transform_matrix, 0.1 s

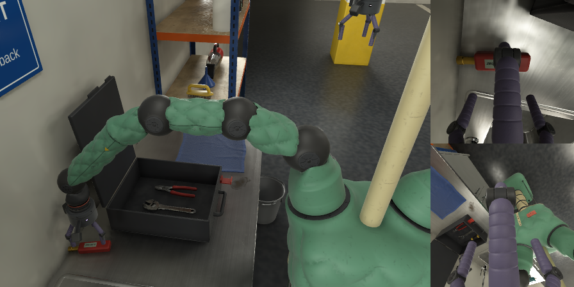R 495 4 597, 0 0 -100, 0 -100 0, 102. L -25 813 72, 0 0 -100, 71 -71 0, 92. Camera -661 302 927, 82 13 -56, 16 -99 0
right matrix: 1.000 -0.001 -0.002 0.495 -0.001 -1.000 -0.001 0.004 -0.002 0.001 -1.000 0.597; gripper: 0.102
left matrix: 0.709 0.705 0.002 -0.025 0.705 -0.709 -0.003 0.813 -0.001 0.004 -1.000 0.072; gripper: 0.092

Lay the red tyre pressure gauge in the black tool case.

right matrix: 1.000 -0.001 -0.001 0.495 -0.001 -1.000 -0.001 0.005 -0.001 0.001 -1.000 0.597
left matrix: 0.709 0.705 0.002 -0.024 0.705 -0.709 -0.001 0.813 0.001 0.002 -1.000 0.035
